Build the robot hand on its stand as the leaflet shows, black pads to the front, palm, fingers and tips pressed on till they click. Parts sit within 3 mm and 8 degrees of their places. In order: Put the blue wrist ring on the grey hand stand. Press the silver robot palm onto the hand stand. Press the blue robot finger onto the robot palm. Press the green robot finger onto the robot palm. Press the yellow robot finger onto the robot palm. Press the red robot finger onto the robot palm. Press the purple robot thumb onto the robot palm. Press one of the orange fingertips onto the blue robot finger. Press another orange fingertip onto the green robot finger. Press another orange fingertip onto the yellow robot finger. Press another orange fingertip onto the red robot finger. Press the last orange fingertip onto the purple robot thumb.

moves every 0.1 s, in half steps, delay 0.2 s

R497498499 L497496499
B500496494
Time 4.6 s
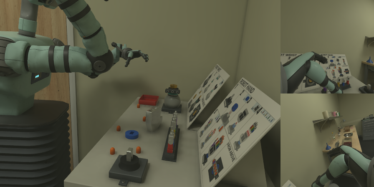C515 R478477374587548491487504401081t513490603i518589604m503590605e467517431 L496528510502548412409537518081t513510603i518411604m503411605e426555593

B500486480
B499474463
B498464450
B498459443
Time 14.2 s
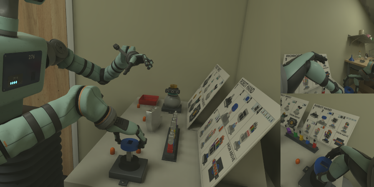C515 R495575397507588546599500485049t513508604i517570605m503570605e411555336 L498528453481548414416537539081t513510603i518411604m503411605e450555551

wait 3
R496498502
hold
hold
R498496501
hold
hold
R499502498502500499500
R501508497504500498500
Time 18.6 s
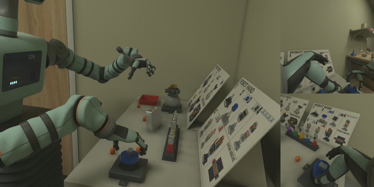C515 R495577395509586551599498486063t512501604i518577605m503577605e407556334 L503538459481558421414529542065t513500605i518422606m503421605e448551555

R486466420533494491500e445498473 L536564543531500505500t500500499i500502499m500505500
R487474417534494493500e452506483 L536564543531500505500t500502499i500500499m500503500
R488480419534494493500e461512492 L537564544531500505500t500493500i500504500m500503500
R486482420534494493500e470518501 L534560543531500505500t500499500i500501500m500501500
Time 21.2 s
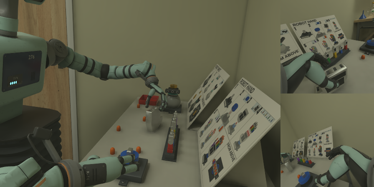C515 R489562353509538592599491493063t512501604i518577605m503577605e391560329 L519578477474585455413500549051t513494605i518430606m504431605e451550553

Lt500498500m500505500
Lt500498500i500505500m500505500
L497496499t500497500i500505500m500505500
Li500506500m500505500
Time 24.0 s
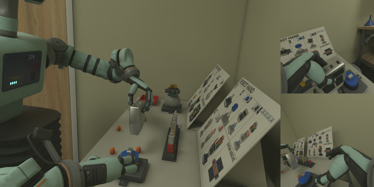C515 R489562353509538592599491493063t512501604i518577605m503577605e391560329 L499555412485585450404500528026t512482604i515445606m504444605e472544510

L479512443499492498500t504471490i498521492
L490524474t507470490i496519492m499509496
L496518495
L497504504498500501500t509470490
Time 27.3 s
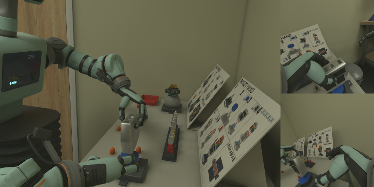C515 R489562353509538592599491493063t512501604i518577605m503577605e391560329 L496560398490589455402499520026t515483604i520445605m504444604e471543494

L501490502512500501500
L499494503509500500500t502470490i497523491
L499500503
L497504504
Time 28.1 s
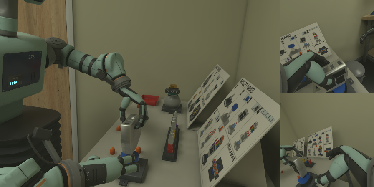C515 R489562353509538592599491493063t512501604i518577605m503577605e391560329 L497562398490592461402497518026t513483605i520446606m504444604e471542491

hold
hold
L497504504500498500500
L497512504500494500500
L497512504
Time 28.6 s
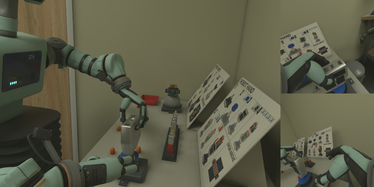C515 R489562353509538592599491493063t512501604i518577605m503577605e391560329 L497562398490592461402497518026t513483605i520446606m504444605e471542491

L497510504
L496510502
L497512504
L499512503
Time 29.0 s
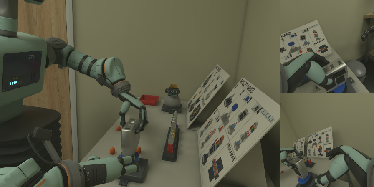C515 R489562353509538592599491493063t512501604i518577605m503577605e391560329 L497565398491591461401497516026t514483605i520446606m504444605e470544491

Li496523489
hold
hold
L498498501
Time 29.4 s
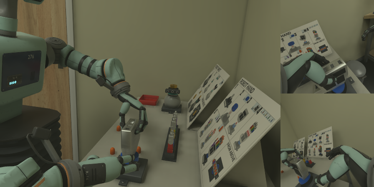C515 R489562353509538592599491493063t512501604i518577605m503577605e391560329 L497565398491591460401497516026t515483605i521446605m504444605e470544492

L499490503
L499490503
L497490504
hold
hold
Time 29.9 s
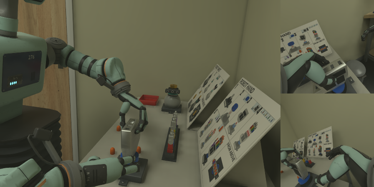C515 R489562353509537592599491493063t512501604i518577605m503577605e391560329 L497565398490592461401496516026t514483605i520446605m503444605e471543491

L497496504t502484496i498512496m500504498
Lt501500500i500500501m500501500
L499496503t500501500i500499500m500499500
L499498503t500501500i500499500m500498500
Lt500501500i500498499m500498500
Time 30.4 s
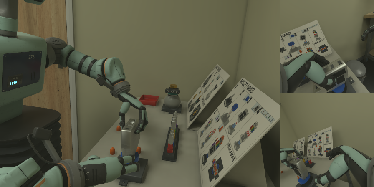C515 R489562353509538592599491493063t512501604i518577605m503577605e391560329 L497565398491592461401497516031t513486605i520444606m503442605e471543491

Lt500502500i500498500m500497500
Lt500505499i500491499m500493500
Lt500503500i499492500m500494500
Lt499500500i498494500
hold
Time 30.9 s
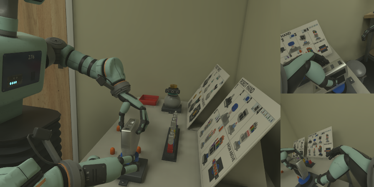C515 R489562353509538592599491493063t512501604i518577605m503577605e391560329 L497565398491592461401497516040t513489604i520437605m503436605e470544491

L496492502t500498500
L496472502t500498500i499500500
L499450503
L499442503
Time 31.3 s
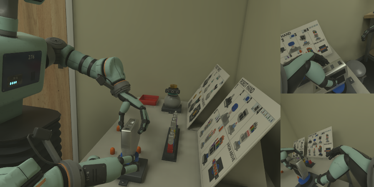C515 R489562353509538592599491493063t512501604i518577605m503577605e391560329 L496563398490592461401496516040t513487604i518435606m503435605e471542491

L497448504
L497466504
hold
hold
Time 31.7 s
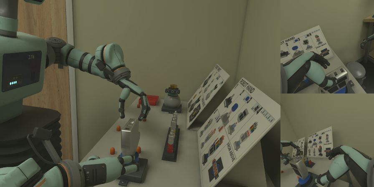C515 R489562353509538592599491493063t512501604i518577605m503577605e391560329 L496553398491592461401497516039t513487604i518435605m503435605e472537490

hold
Lt500501500i500499500m500501500
Lt500506501i499493501m500508497
Lt499514501i497485501m501522483
Lt500520499i496482499m502527466
Lt500518498i496484497m501518467
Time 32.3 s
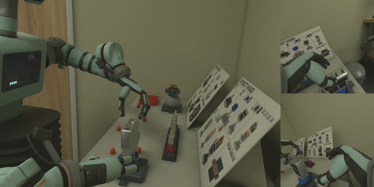C515 R489562353509538592599491493063t512501604i518577605m503577605e391560329 L496553398491592461401497516044t513493605i517427607m504445600e472537490

Lm501507478
Lm500501489
Lm500500494
hold
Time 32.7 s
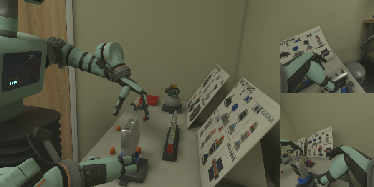C515 R489562353509538592599491493063t512501604i518577605m503577605e391560329 L496553398491592461401497516059t513510604i513412604m505463567e472537490

Li500501501
L512490516497500499500t500495501i500511501
L535478536496500500500t500489501i500516501
L554480556494502501500t500486501i500510501
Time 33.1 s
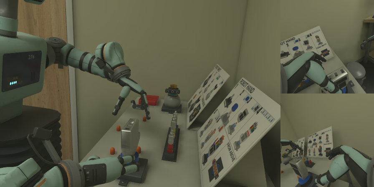C515 R489562353509538592599491493063t512501604i518577605m503577605e391560329 L497553398491592461401497516060t513510603i513412604m505463563e473537491

L568494572491502500500t500488500i500509500
L570514577490502498500t500489500i500505500
L569534575491504500500t500495500
L565550571491504500500t500495500i500504500
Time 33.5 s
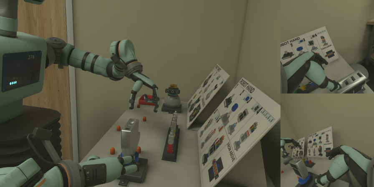C515 R489562353509538592599491493063t512501604i518577605m503577605e391560329 L512552413490589455402498518035t513494605i513429605m505463563e473539504

L561558571491502500500
L557562568493502499500t500501500i500501500
L554564567493502499500t500494499i500508499m500501499
L547558562493502499500t500499500i500501500
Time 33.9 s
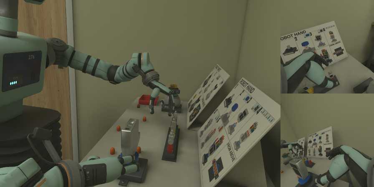C515 R489562353509538592599491493063t512501604i518577605m503577605e391560329 L524563426489586451402498520030t513490605i513432605m505463563e470547516

L538548551495500498500t500495500i500505500
L523532533497500499500t500501500i500497500
L507512514t500501500m500500501
hold
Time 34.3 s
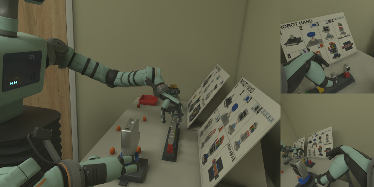C515 R489562353509538592599491493063t512501604i518577605m503577605e391560329 L534575438488584447402500521024t513487604i513436605m505464562e467552521

hold
hold
hold
L497500499t500499500
L495512489t500495500i500505500
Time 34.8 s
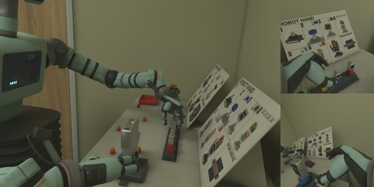C515 R489562353509538592599491493063t512501604i518577605m503577605e391560329 L534576438488584447402500522027t513488604i513433605m505464563e467552521

L493526481497500499500
L492530479t500495500i500505500
L493524481t500496500i500504500
L496512491t500496500i500504500
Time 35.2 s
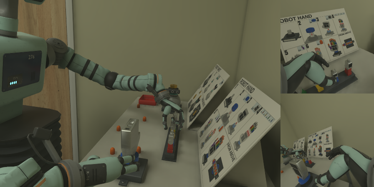C515 R489562353509538592599491493063t512501604i518577605m503577605e391560329 L533582434488584446402500522020t513483604i513438605m505464563e466555518

Lt500496500i500504500
Lt500496500i500504500
Lt500496500i500504500
Lt500496500i500504500
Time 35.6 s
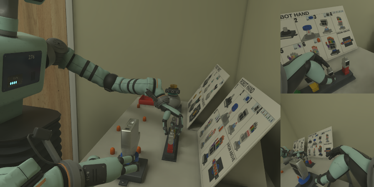C515 R489562353509538592599491493063t512501604i518577605m503577605e391560329 L533583433488584446402500522014t513479604i513442605m505464563e465556517

Lt500496500i500504500
Lt500496500i500504500
Lt500496500i500504500
Lt500499500i500501500
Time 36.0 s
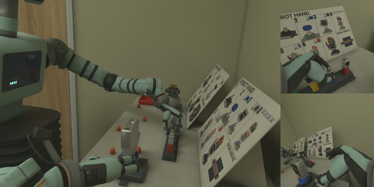C515 R489562353509538592599491493063t512501604i518577605m503577605e391560329 L533583433488584446402500522008t513475605i513446606m505464563e465556517

Lt500495498i500505498m500500499
L498492501t500491497i501509497m500500497
L496476502
L496456502m500500497
L488446499t501492498m500500497
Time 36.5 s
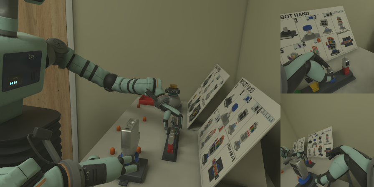C515 R489562353509538592599491493063t512501604i518577605m503577605e391560329 L533582433488584446402500522006t513474604i513447605m505464561e466555517

L479440492
L467430482m500500497
L456422472
L450420460
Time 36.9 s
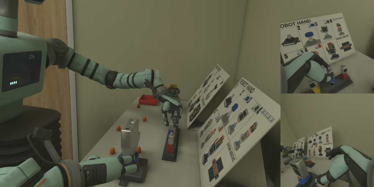C515 R489562353509538592599491493063t512501604i518577605m503577605e391560329 L529568431489584446402501521006t512474604i513447605m505464557e468550518

L447424450m500500498e519460471
L447430441501502502500
L447434437
L445442431m500499498
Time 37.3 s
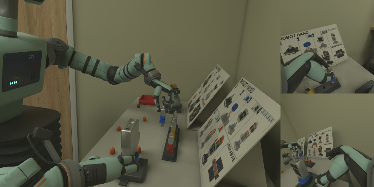C515 R489562353509538592599491493063t512501604i518577605m503577605e391560329 L518552420488584447402500522006t513474604i513447605m505463555e472542513

L441448428
L439456429
L437464428
L436478431
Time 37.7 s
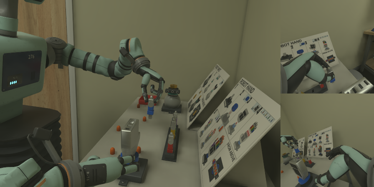C515 R489562353509538592599491493063t512501604i518577605m503577605e391560329 L506542404488584447402500522006t513474604i513447605m505463553e474535500

L439494438
L459514460
L481528483
L494520496
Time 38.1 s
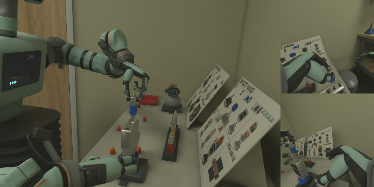C515 R489562353509538592599491493063t512501604i518577605m503577605e391560329 L495540391488584447402500522006t513474604i513447605m505463553e473534488

hold
hold
hold
hold
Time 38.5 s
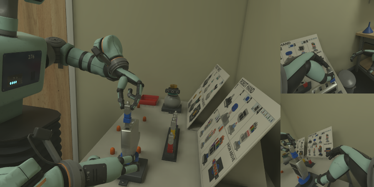C515 R489562353509538592599491493063t512501604i518577605m503577605e391560329 L494544390488584447402500522006t513474604i513447605m505463553e472535488

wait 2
L497500504500498500500
L497502504500496500500
L497504504
L499506503499498498500
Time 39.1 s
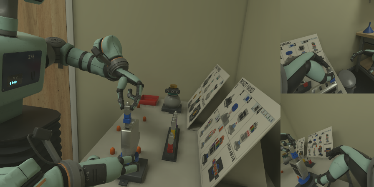C515 R489562353509538592599491493063t512501604i518577605m503577605e391560329 L494544390489584447402500521006t513474604i513447605m505463553e472536488

L499504503
L497500504500500500500
hold
hold
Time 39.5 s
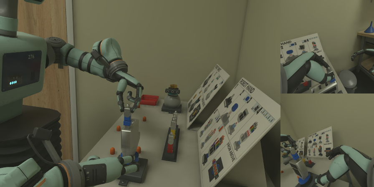C515 R489562353509538592599491493063t512501604i518577605m503577605e391560329 L494546390489584446402500520006t513474604i513447605m505463553e472537488

hold
L499506503t502485495i502515495m500500501
L499516503t503475490i504523490
L499518503t504472487i505526487
L499514503i505526487m500500499
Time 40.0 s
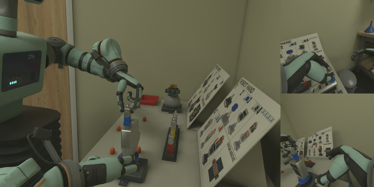C515 R489562353509538592599491493063t512501604i518577605m503577605e391560329 L494547390489584447402500520006t513474604i513448605m505463553e471538488

hold
Lt503473488
hold
hold
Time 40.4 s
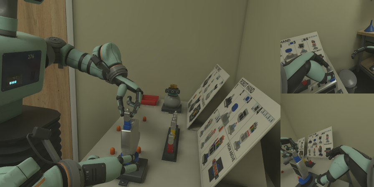C515 R489562353509538592599491493063t512501604i518577605m503577605e391560329 L494549390489584446402501520005t513473604i514448605m505463553e471539489

L499498503
L499492503
hold
hold
hold
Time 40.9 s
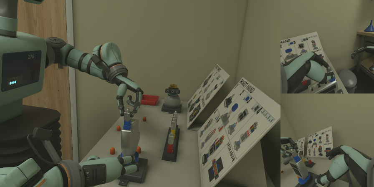C515 R489562353509537592599491493063t512501604i518577605m503577605e391560329 L494549390489584447402500520005t512473604i513448605m505463553e471539488

L499496503t502486495i502514495
L499498503t500501500i500501500
Li500499500
Lt500501500i500498500
Lt500501500i500498500
Lt500502500i500498500
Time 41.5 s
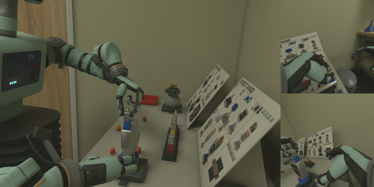C515 R489562353509538592599491493063t512501604i518577605m503577605e391560329 L494549390489584447402500520009t512475604i513446605m505463553e471539488

Lt500503500i500497500
Li500499500
Lt500503500i500499500m500501503
Li500499500m500501506
L497494504t501503500i500497500m500501507
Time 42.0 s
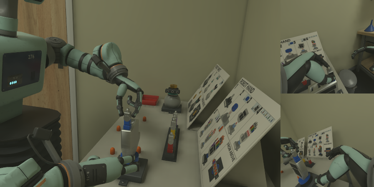C515 R489562353509538592599491493063t512501604i518577605m503577605e391560329 L494549390489584447402500520013t512479604i513444605m505463553e471539488

L497474504t501508500i500491500m500500503
L498454505t500509500i499491500m500500502
L505446524500502500500t500507500m500499503
L514450547i500497500
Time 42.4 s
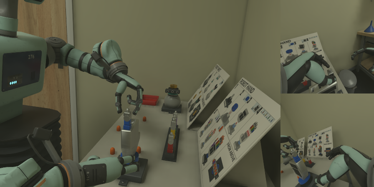C515 R489562353509538592599491493063t512501604i518577605m503577605e391560329 L494544390489584446402500520022t513485604i513436605m505464559e472536488

L529468570500502500500
L544490587500502500500m500500501
L552514590500504500500
L554534585
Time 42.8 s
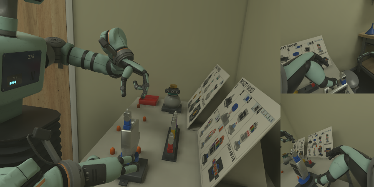C515 R489562353509537592599491493063t512501604i518577605m503577605e391560329 L500538404489584447402500521028t513488604i513433605m505463562e474534500

L552546581500502500500
L551552580
L550552580500502500500
L549552583
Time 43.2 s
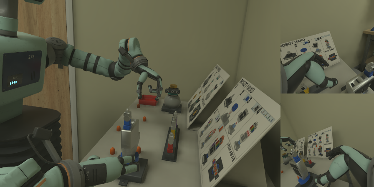C515 R489562353509538592599491493063t512501604i518577605m503577605e391560329 L512548422487584447403500523028t513489604i513433605m505463562e472542516

L549550583
L549548583500502500500
L549548583
L551544584
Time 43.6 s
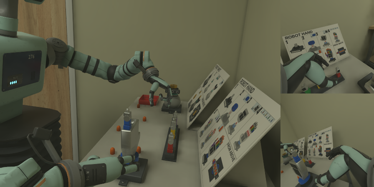C515 R489562353509538592599491493063t512501604i518577605m503577605e391560329 L525561442486584447403500525028t513489604i513433605m505463562e467547528

L552540586
L552538581
L546530569500502500500
L537522553
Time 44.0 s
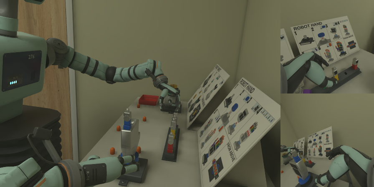C515 R489562353509538592599491493063t512501604i518577605m503577605e391560329 L535569458486584447403500525028t513489604i513433605m505463562e463549535

L519510531
hold
L498496501
hold
